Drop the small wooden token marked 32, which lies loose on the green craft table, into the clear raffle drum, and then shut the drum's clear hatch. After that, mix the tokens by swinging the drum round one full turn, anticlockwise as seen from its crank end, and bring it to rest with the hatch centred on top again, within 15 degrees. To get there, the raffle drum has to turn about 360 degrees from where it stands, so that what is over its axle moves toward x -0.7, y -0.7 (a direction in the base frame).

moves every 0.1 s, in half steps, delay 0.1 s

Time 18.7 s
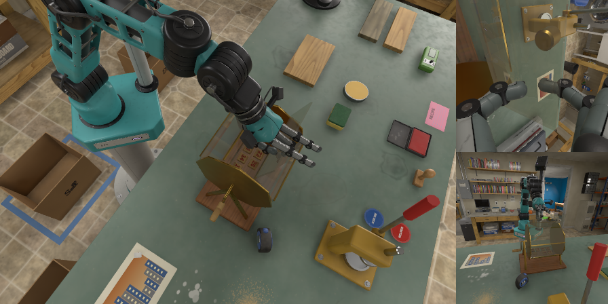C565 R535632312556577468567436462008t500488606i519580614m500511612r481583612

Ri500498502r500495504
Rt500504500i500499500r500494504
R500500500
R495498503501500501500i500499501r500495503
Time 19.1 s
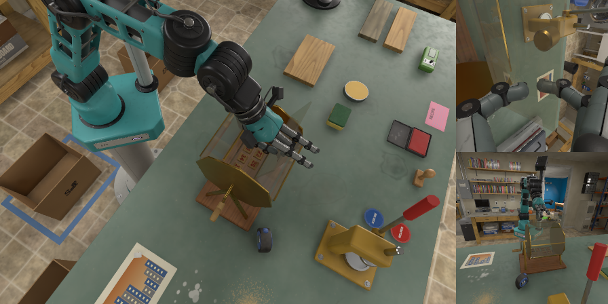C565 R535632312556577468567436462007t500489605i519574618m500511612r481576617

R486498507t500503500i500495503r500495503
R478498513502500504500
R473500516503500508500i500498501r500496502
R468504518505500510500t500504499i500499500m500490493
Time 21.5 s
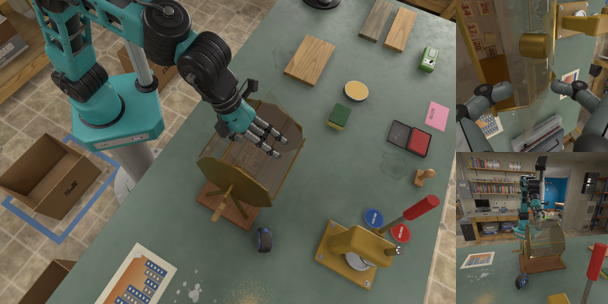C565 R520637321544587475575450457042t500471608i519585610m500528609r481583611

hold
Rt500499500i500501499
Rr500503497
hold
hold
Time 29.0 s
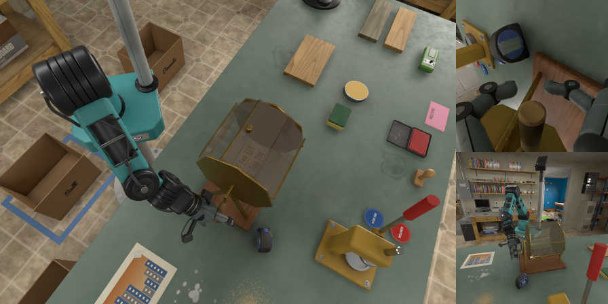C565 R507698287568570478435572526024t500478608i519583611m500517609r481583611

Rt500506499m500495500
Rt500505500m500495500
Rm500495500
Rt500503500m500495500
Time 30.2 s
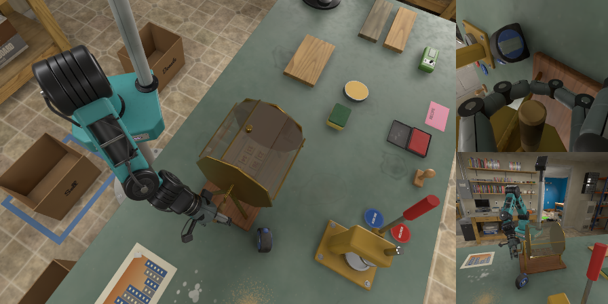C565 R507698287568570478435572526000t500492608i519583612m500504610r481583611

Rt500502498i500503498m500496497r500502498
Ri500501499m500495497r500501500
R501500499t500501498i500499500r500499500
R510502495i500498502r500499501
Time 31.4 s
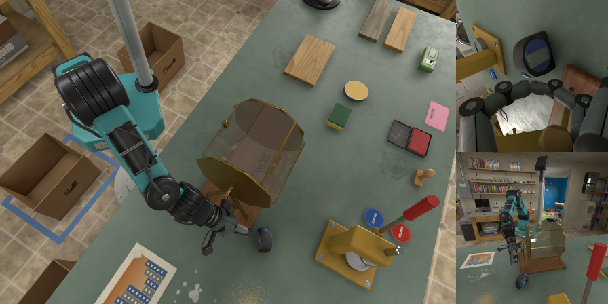C565 R523693278568570478435572526000t500492608i519578615m500503609r481577616

R522434487
R511430494m500497498
R504430498
R495432503
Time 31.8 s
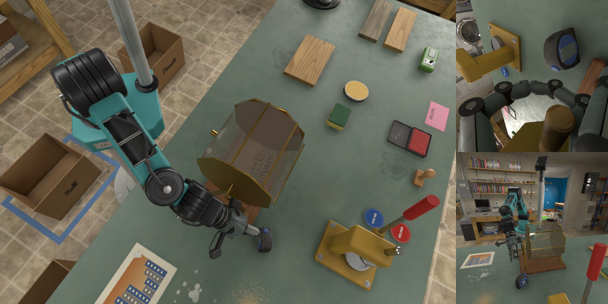C565 R526679276568570478435572526000t500492608i519577616m500503609r481576616

R485434508
R474438514
R466442521t500501499
R458450524
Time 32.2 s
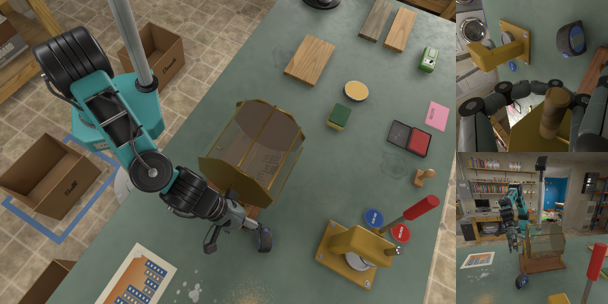C565 R521666279568569478435572526000t500492608i519577616m500503609r481576616

R452458527
R445470529
R441482533
R440494535m500498498
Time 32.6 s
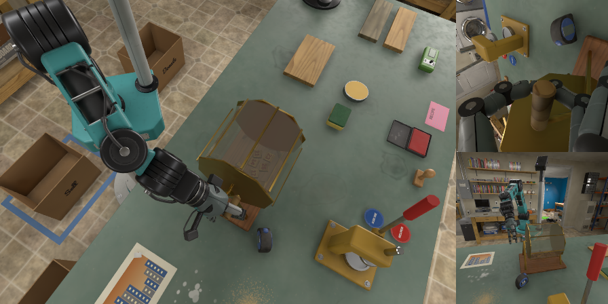C565 R510659285568569478435572526000t500491608i519577616m500503609r481576616

R441504533
R442518532
R444528530t500504497m500493496
R448538529t500507496i500502499m500491494r500497502
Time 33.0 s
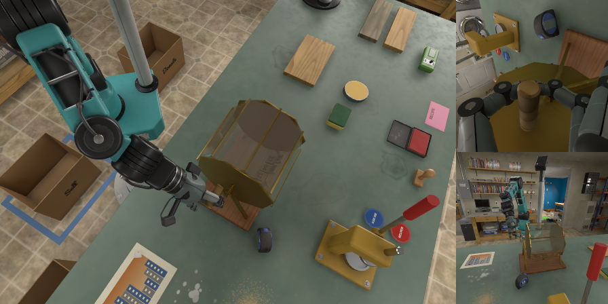C565 R498662292568570478435572526000t500491608i519577616m500503608r481576616

R456546525i500499500m500491494r500494503
R463554521i500499501r500494503
R470560516i500497502r500494503
R481566510t500507496i500495503m500490494r500496502
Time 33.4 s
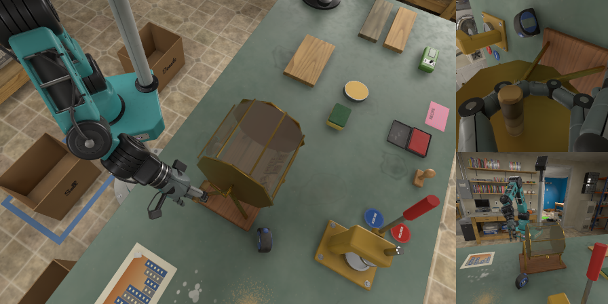C565 R490673297568570478435572526000t500492607i519576616m500502608r481570619

R493570505i500497502r500496502
R504570498t500504497i500496502m500493496r500495502
R512568492t500501499i500497502m500498499r500496502
R526562486i500500499r500502499
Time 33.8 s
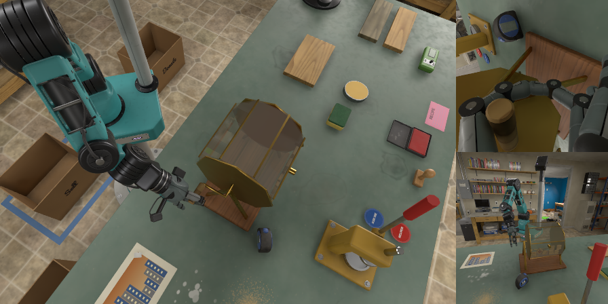C565 R490687297568570478435572526000t500492607i519572619m500502609r481565621

R534558479t500501499m500499499r500507497
R542552476t500501499i500503498r500508496
R547544474i500503498r500507497
R551532473i500503498r500505498
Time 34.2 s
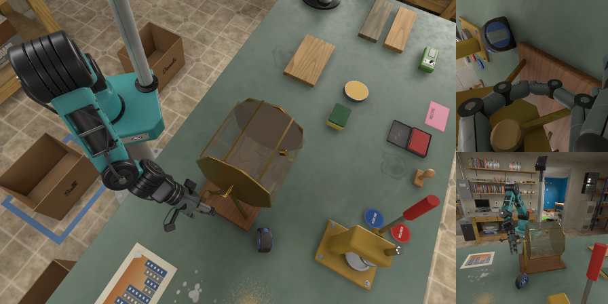C565 R499698292568570478435572526000t500491607i519574618m500503609r481573618

R552524468r500503498
R553512470i500502499r500502498
R549506474r500504497
R542498476
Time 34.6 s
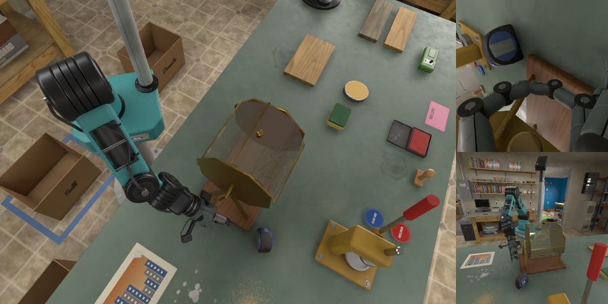C565 R509702286568570478435572526000t500491607i519576616m500503609r481575618

R538494478
R532490482
R525490487
R519490490
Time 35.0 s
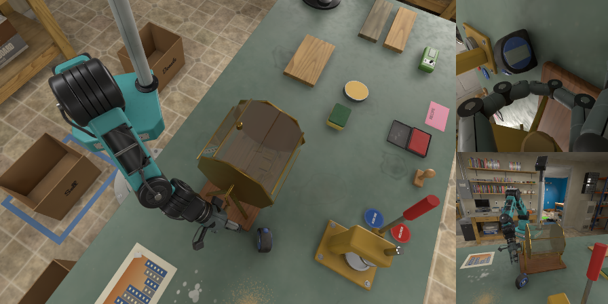C565 R516700282568570478435572526000t500491607i519576616m500503609r481580614

R512494492
R501498499
R489504506
R475508513
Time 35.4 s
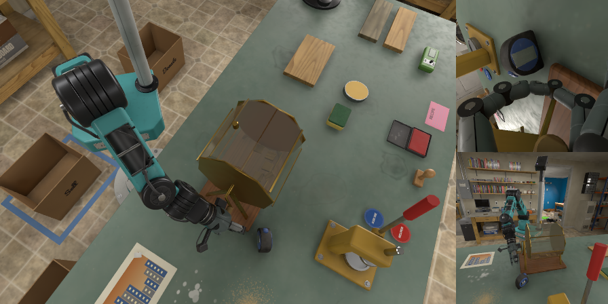C565 R516700282568570478435572526000t500491607i519576616m500503609r481580614

R470510516
R467508519
R468506518
R471504515
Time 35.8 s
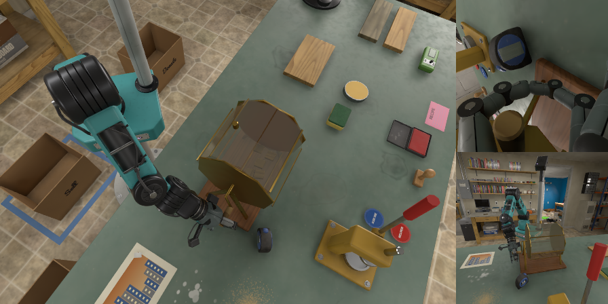C565 R510701285568570478435572526000t500491607i519576616m500503609r481580614

R475502513
R481500513
R486498509m500498499
hold
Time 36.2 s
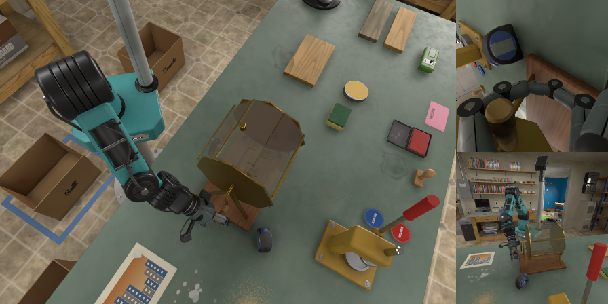C565 R506701288568570478435572526000t500491607i519576616m500503609r481580614

Rt500502499
hold
hold
R504498498t500500499i500501499m500500499r500501499
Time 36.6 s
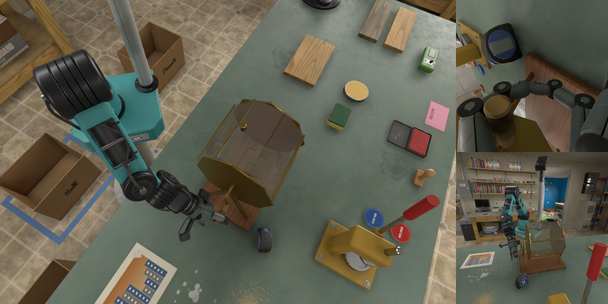C565 R505701288568570478435572526000t500491607i519576616m500503609r481580614

R510494495t500491501i500505497m500512501r500503497
R515490492t500482501i500509494m500524501
R518488492t500479501i500508493m500526501r500504496
R517488493r500504497
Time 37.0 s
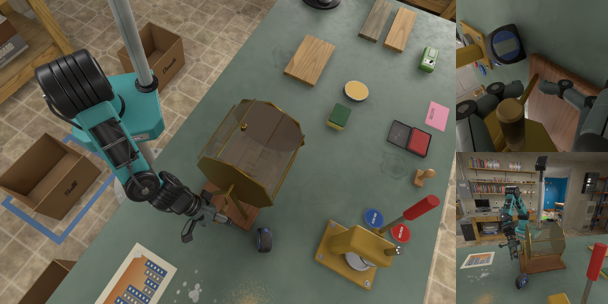C565 R508699287568570478435572526028t500478608i519583611m500521610r481579614

R512490495i500503497m500509499
R505492497i500502498r500504497
R499494499t500498500i500502498m500500499r500503497
R493492502r500503497
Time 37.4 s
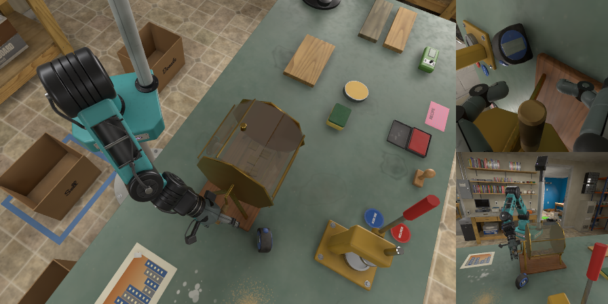C565 R510697286568570478435572526046t500469608i519582612m500530609r481583611

R489490504i500502498r500503497
R482480505i500502498
R472472507i500502498r500503497
R462462512
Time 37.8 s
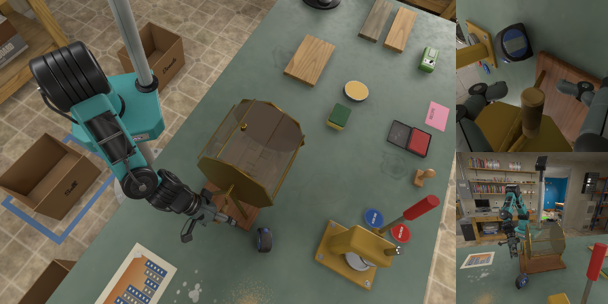C565 R506693287568570478435572526046t500469608i519580613m500529609r481582612

R454454516501500499500t500499500m500501501
R446446516507504495500t500496504i500504497m500505505
R443440519512510492500t500492508m500508508
R441428525514516491500t500491511m500507510
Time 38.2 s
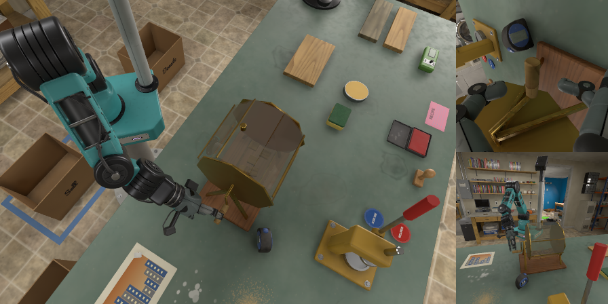C565 R495682291570568478439573531054t500465611i519582612m500534613r481582612

R442416532513516488500t500490510i500503497m500508509
R449410543504512490500t500489507i500503497m500511507
R455410551491504495500t500489503i500503497m500512503
R466414563473492503500t500489501m500512501
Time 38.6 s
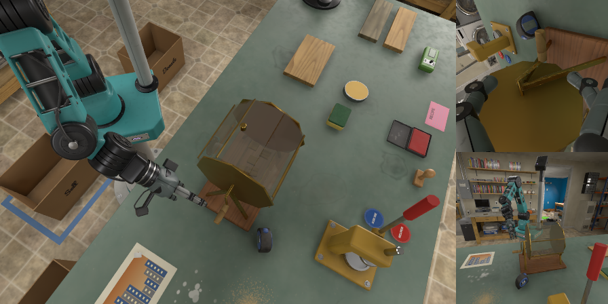C565 R484664300572564474447576538081t500452622i519583611m500548623r481582612

R472422568460480510500t500488500m500511500
R483436570451470516500t500488500m500511500
R490452566447464520500t500493501m500508500
R499466558449460524500t500495500
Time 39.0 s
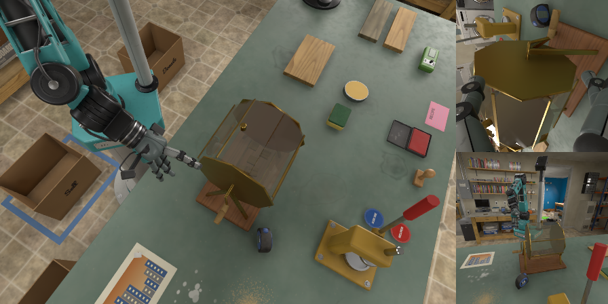C565 R480650314572561467435576500106t500438622i519583611m500561623r481582612

R503476554449458527500
R507484549452456527500
R510490546456454528500
R513496543459452528500
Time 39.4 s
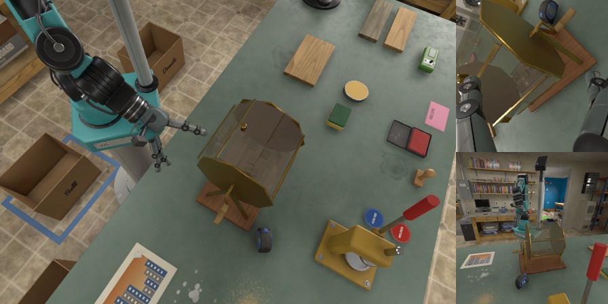C565 R481646324570564468429554454106t500436622i519583611m500563623r481582612

R512498540463454526500
R509498535469460523500
R506498527477470517500
R502500515488482508500
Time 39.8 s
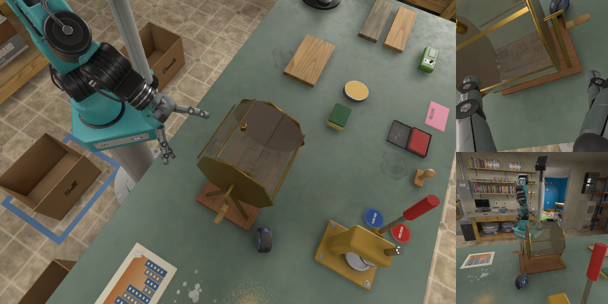C565 R483646332567569472440528425106t500436622i519583611m500563623r481582612

R502500507497494503500
hold
R500500500500500500500
hold
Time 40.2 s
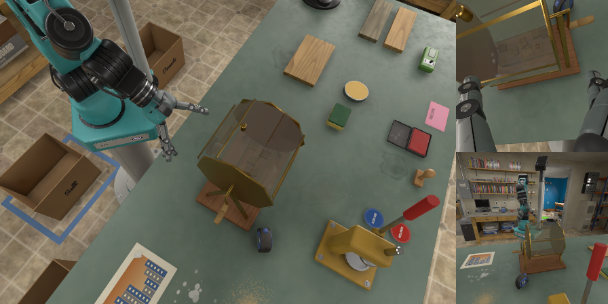C565 R483646333567569473442526423106t500436622i519583611m500563623r481582612

hold
hold
hold
hold
